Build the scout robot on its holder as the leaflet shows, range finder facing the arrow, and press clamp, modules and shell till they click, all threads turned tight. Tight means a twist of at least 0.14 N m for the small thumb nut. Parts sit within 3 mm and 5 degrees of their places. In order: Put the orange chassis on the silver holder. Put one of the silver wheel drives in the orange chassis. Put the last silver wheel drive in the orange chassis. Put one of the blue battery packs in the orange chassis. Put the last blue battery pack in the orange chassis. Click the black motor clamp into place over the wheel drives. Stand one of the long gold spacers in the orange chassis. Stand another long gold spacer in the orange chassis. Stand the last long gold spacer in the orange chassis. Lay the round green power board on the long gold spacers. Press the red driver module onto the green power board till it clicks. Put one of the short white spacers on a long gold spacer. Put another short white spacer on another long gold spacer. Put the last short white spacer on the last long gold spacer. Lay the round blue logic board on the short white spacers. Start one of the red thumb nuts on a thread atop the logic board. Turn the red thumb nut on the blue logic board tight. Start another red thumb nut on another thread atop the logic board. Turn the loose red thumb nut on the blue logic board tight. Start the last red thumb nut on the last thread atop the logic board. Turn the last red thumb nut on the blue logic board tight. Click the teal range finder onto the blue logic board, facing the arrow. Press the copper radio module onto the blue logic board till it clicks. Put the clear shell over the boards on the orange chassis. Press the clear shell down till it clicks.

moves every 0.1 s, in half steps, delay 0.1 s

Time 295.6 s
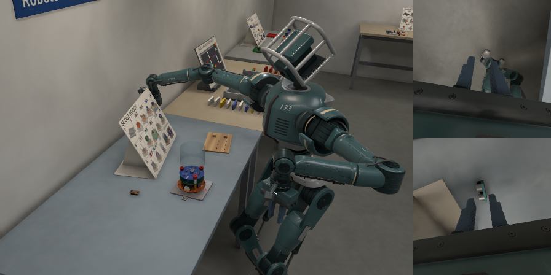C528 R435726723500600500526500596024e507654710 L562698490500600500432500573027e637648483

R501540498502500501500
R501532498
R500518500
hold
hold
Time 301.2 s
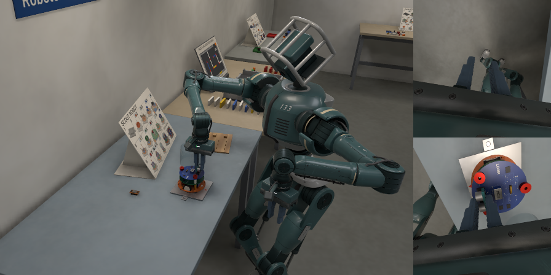C528 R501711582500600498406501533014e491642656 L562698490500600500432500573027e637648483

hold
R500502500
R500504500e501494498
R500510500
R501514498
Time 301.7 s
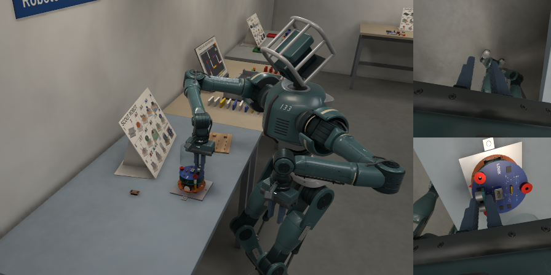C528 R501711582500600498406501533014e491642656 L562698490500600500432500573027e637649483

R502518501
R499520502
R500520500
R500526500
R499526502
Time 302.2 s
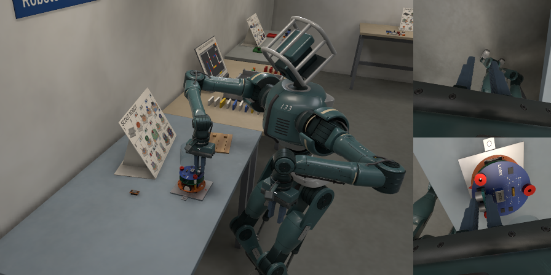C528 R502713582500600499406500533014e491643655 L563698490500600499432500573027e637648483

R499524502
R499514502
R499504502
R500498500
R500492500
hold
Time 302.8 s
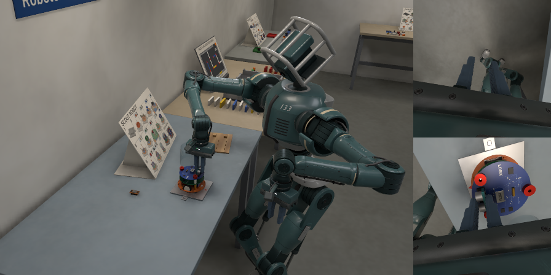C528 R502713582500600499406501533014e490643655 L562698490500600500432500573027e637649483

R500492500
hold
hold
R500498500
R500502500500502500500
R500508500
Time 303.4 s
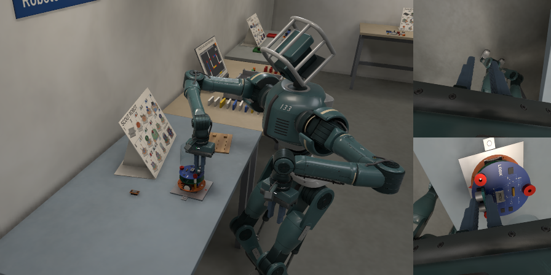C528 R501713582501600498406501533014e490643656 L562698490500600500432500573027e637649483

hold
hold
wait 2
R500502500499502502510
R500502500499502502506
R500502500
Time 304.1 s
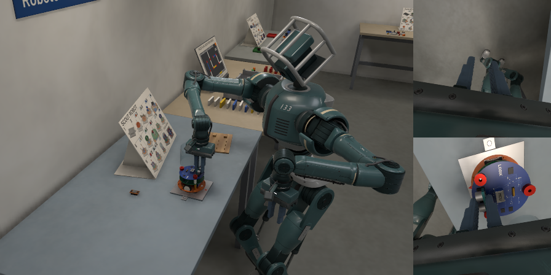C528 R501714582500600499406500534020e490643655 L562698490500600500432500573027e637649483

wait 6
R501500498
hold
hold
hold
R500482500
R500462500
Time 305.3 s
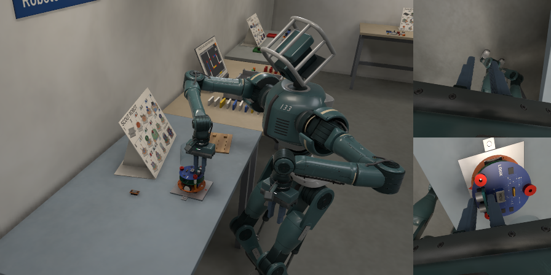C528 R502714582500600498406500534020e491643655 L562698490500600500432500573027e637649483

R500450500
R500454500
R500472500
hold
hold
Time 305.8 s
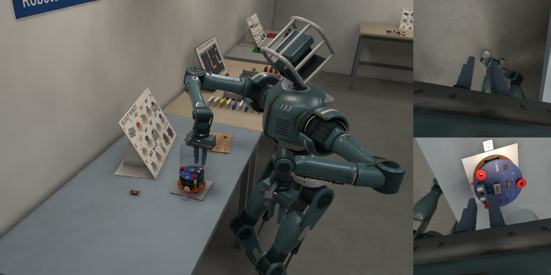C528 R502704582500600498406500534020e491639656 L562698490500600500432500573027e637649483

R500500500
B501501500
B505505500
B513513501
B521522501
B526527502
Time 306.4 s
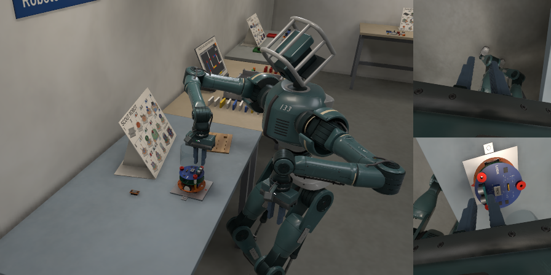C528 R500704577500600498406500534020e489639650 L561697486500600499432500573027e635649477

B528529502
B525526502
B519520501
B511510500
R501500503500500500500
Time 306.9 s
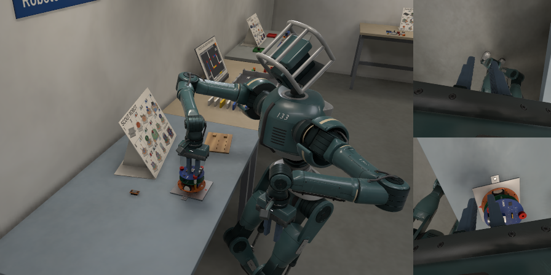C528 R495704559500600499406500533020e483639634 L556698468500600500431500573027e631649461

hold
R501500503
hold
hold
hold
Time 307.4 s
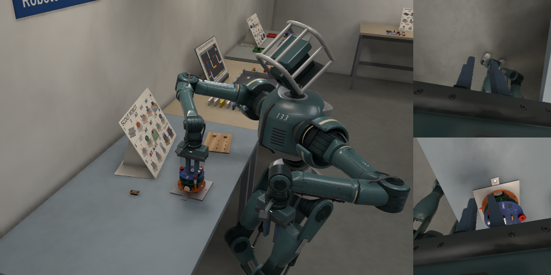C528 R494704560500600499406500533020e483639634 L556698468500600500431500573027e631649462

R497500501500500500526
R478506504
R456516508500498500500
R429524515500496500500
R413526518500496500500
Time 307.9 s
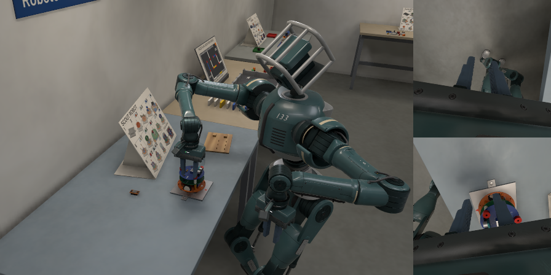C528 R488706561500600499405500532046e483641636 L556698468500600500431500573027e631649462

R406530518502496501500
R403530518502496501500
R403530518502496501500
R402530520500496500500
R404530517500496500500
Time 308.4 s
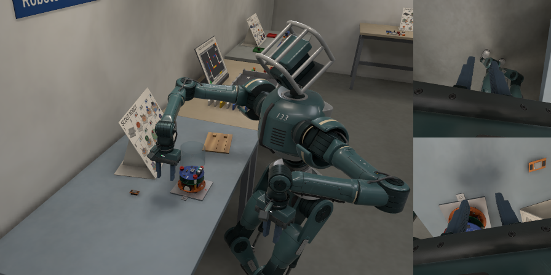C528 R463714565500600500404500529046e482648637 L556698468500600499431500573027e631649462

R404528517502496501500
R407528516501496503500
R411528517501496503500
R428522514
R448514508500498500500
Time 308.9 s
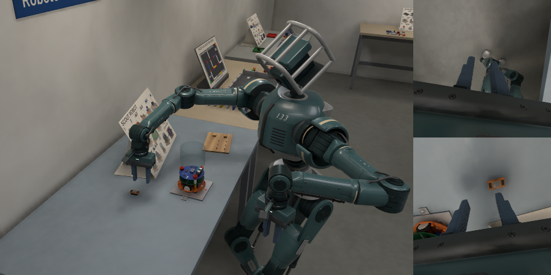C528 R439721570500600500403500526046e482655629 L556698469500600499431500573027e631649462

R472506503
hold
hold
hold
R503520499501500503500
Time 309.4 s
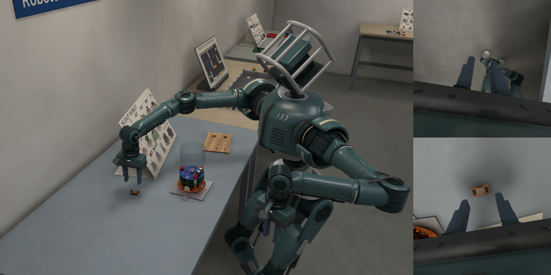C528 R434723571501600500403501525046e483656626 L556698468500600499431500573027e631649462

R504540498
R506552499
R506550499500498500500
R504544501
R502534501
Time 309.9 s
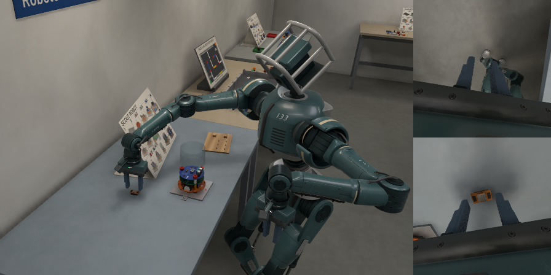C528 R435733571500600500403500524046e483662625 L556698468500600500431500573027e631649462

R500518500
hold
hold
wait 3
R499500502
hold
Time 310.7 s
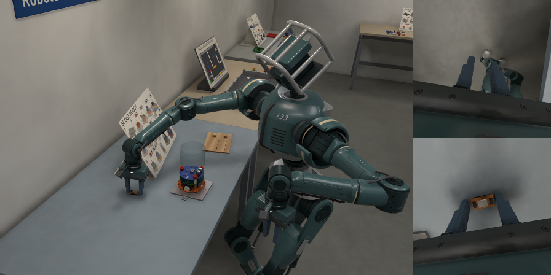C528 R435736571499600500403499524046e484663625 L556698468500600500431500573027e631649462

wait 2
R500500500500500500460
R500500500500500500460
R500500500500500500460
R500500500500500500490
R500500500500500500490
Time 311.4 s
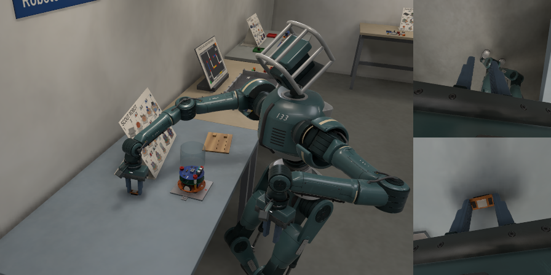C528 R435736571499600500403499524037e484663625 L556698468500600500431500573027e631649462

R500500500500500500490
R504488501500498500500
R511470502500492500500
R526456508500478500500
R550454515501460498500
R570452521501444498500e492456569
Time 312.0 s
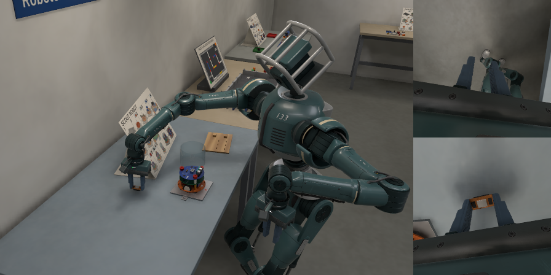C528 R440729572499600500400499509037e482657633 L556698468500600500431500573027e631649462

R584450523501432498500e498456571
R589448526501428498500e501462566
R591448526501428498500e506464562
R590446525501428498500
R590448525504428498500
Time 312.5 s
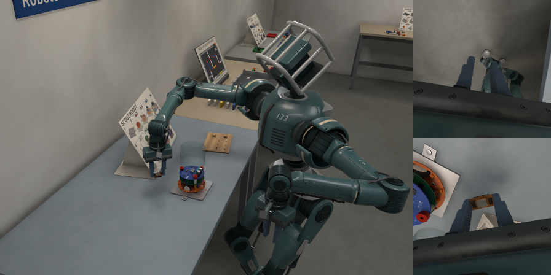C528 R463715579498600500414498448037e483647651 L556698469500600500431500573027e631649462

R590446525503426499500
R589448526501428498500
R581466524501434498500
R567496519501444498500
R547524513501462498500
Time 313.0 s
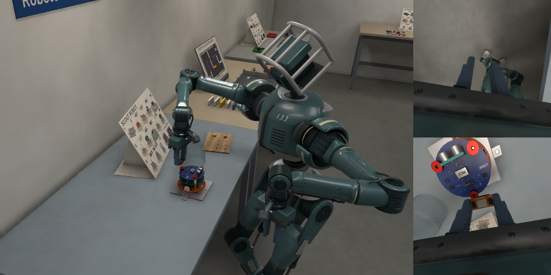C528 R484706585497600500459499409037e486643660 L556698469500600500431500573027e631649462

R523540506501482498500
R508536503
R503518499500498500500
hold
R500500500
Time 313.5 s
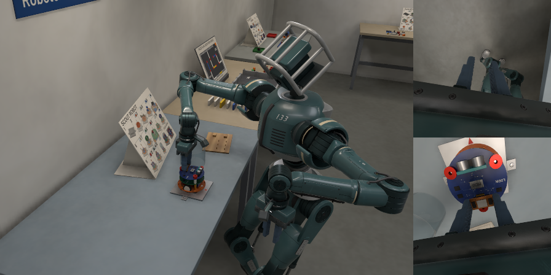C528 R487712586498600500467499406037e485646661 L556698468500600500431500573027e631649462

hold
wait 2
R502504501500502500500
R505508503500504500500
hold
hold
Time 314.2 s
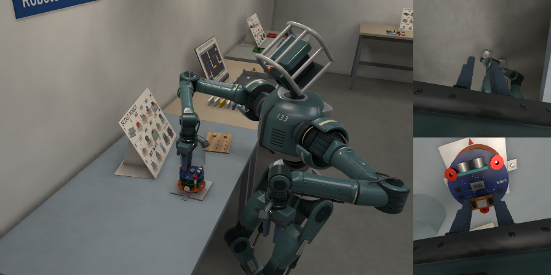C528 R488713587498600500465499406037e485646661 L556698468500600500431500573027e631649462

hold
R500502500
R500506500
R502510501
R501514498
R501518498e498502496
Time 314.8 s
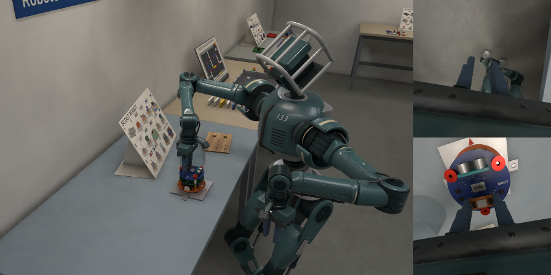C528 R488715587498600500465499406037e485647661 L556698468500600500431500573027e631649462

R500520500e498502499
R500526500e498506499
R500528500
R500524500
R500522500
R500512500
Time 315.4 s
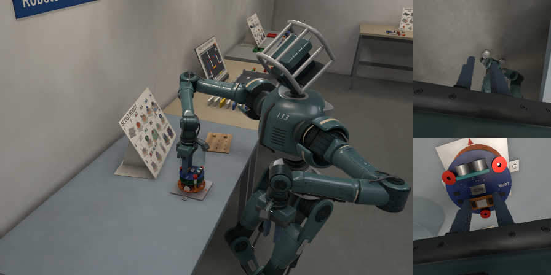C528 R488716587497600500465499406037e485647660 L556698469500600499431500573027e631648462

R500502500
R500496500
R500490500
hold
hold
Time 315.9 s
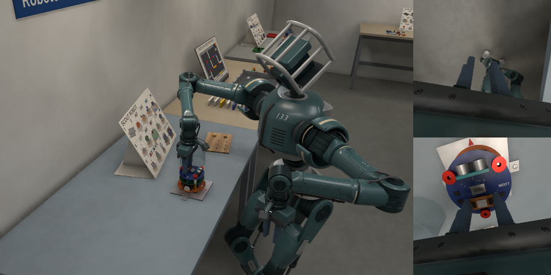C528 R488716587498600500466499406037e485647661 L556698468500600500431500573027e631648462

hold
R498502499
R500506500
R500506500
hold
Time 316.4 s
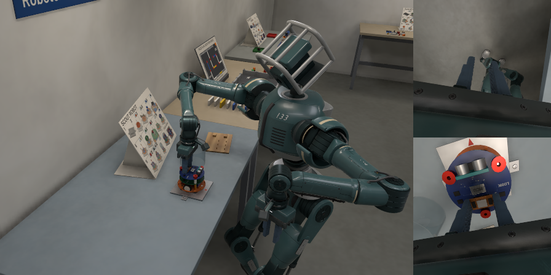C528 R488716587498600500465499406037e485647660 L556698468500600499431500573027e631648462

hold
R500502500500500500510
R500502500500500500506
hold
hold
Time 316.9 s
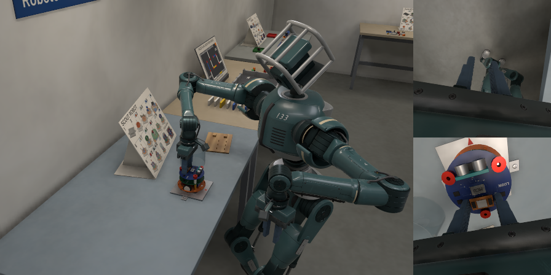C528 R488716586497600500465499406043e485647660 L556698468500600500431500573027e631648462

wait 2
R502480501
R500462507500502500500
R494460530500514500500
R487472559501526498500
R481480581499536497500
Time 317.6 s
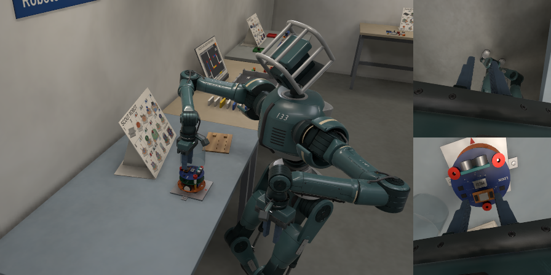C528 R487710591498600500459499409043e488645667 L556698468500600500431500573027e631648462

R479484595499540497500
R480486600501542498500
R480486597501542498500
R480486593501542498500
R483490585501538498500
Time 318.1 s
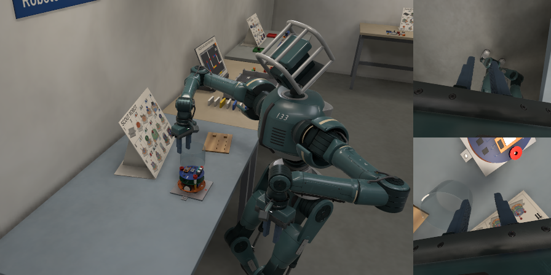C528 R482706615500600500429500429043e501647690 L556698468500600500431500573027e631648462

R487506561500526500500
R492520536500516500500
R497520515
hold
hold
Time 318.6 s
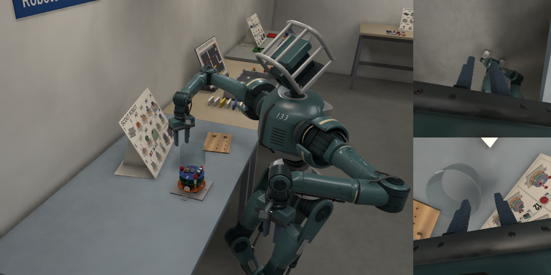C528 R480708627500600500418500443043e507650697 L556698468500600500431500573027e631648462

hold
R500514500500500500472
R502528501
R503536502
R504536501
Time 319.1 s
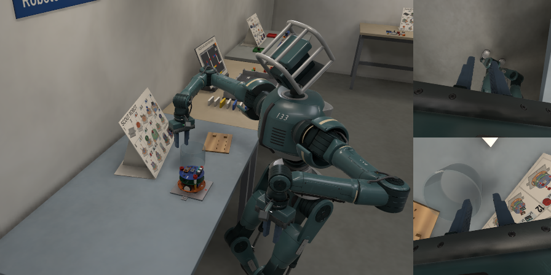C528 R480712627500600500418500443029e507651697 L556698468500600500431500573027e631648462

R502534501
R502530501e499500497
R500528500e498496499
R500526500
R500516500
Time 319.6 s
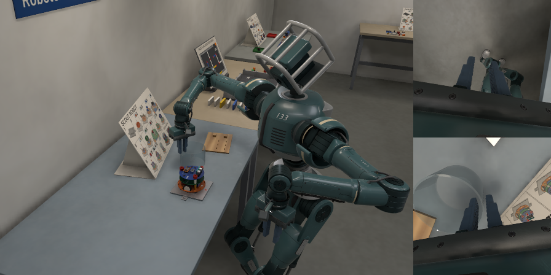C528 R480720627500600500418500443015e507651696 L556698469500600500431500573027e631649462

hold
R500500500
hold
R500500500500500500485
hold
hold
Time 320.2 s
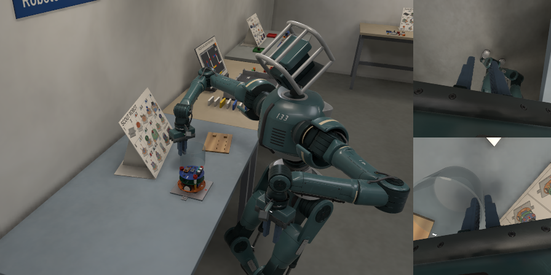C528 R480721627500600500418500443003e507652696 L556698468500600500431500573027e631649462

hold
R500498500
R501478498
R501456496500498500500
R501438484500496500500
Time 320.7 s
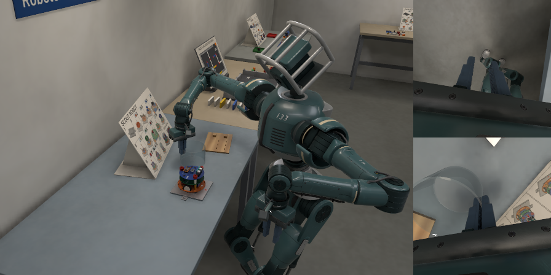C528 R480717627500600500418500443003e507651696 L556698469500600500431500573027e631649462

R503432468500494500500
R504432445500490500500
R506436424500486500500
R508442411503484499500
R508444404500482500500e448456416
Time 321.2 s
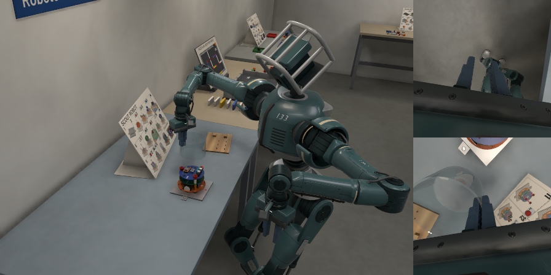C528 R482700611500600500424500435003e497644685 L556698469500600499431500573027e631649462

R509444402500482500500
R508442404500482500500
R508444404500482500500
R508446404500482500500
R508456406500482500500
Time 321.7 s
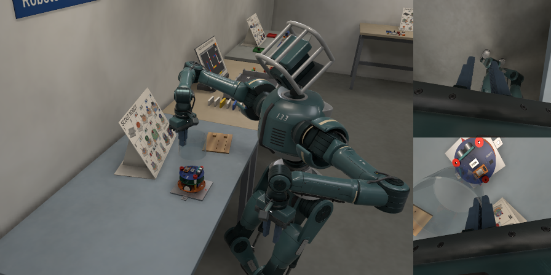C528 R484686586500600501436501423003e488634661 L556698468500600499431500573027e631649462

R508472414499482502500
R506508438499488502500
R503540468500494500500e493510471
R500554490e494516491
R499546497
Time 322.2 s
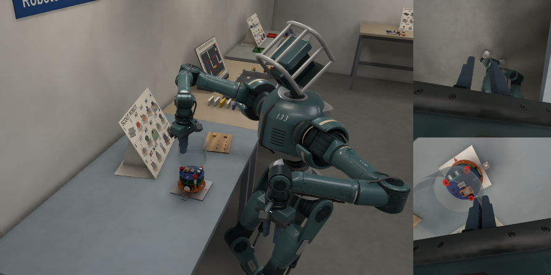C528 R485689572499600501444500417003e485634647 L556698468500600499431500573027e631649462

R502528501
hold
hold
R500500500500500500500
hold
R502502501
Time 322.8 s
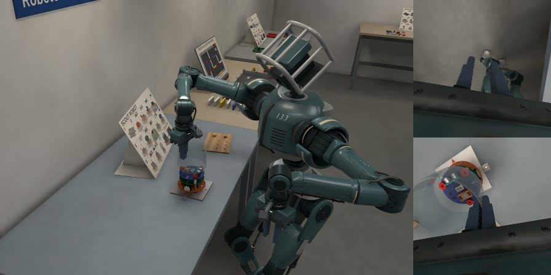C528 R485692572499600501444500417003e484635647 L556698468500600500431500573027e631649462

R501504503499500497500
R501512503
R500518500
R500522500
R500520500
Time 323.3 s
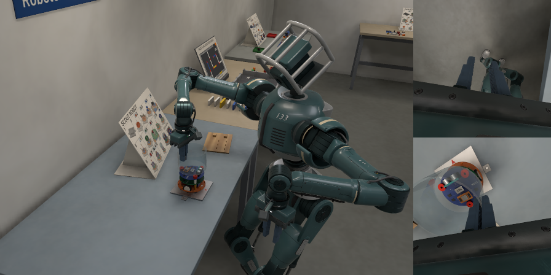C528 R485696573500600500444501417003e484637648 L556698468500600500431500573027e631649462

R500520500
R500520500
hold
R500504500
hold
